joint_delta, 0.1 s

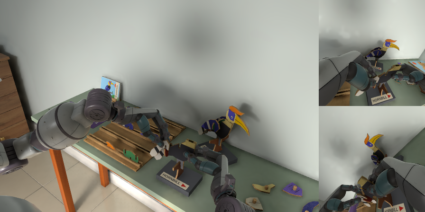R joints 39 30 -4 117 82 -43 53, 695 -134 138, 9 100 -2, 99 -9 -9, 1, tips 21 44 153, 34 64 155, 9 68 154. L joints 69 33 -36 126 41 -72 71, 684 -23 146, 5 -67 -74, -100 2 -8, 0, tips 20 -46 153, 33 -67 154, 6 -66 155. Torso joints 348. Base. Camera 114 -422 697, 70 51 -51, 59 -80 1

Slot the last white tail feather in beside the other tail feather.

R501500500499500500500499t502515495i497490496m500494497 L498504493498497508502500t502474490i498511496m501515492 B500500500
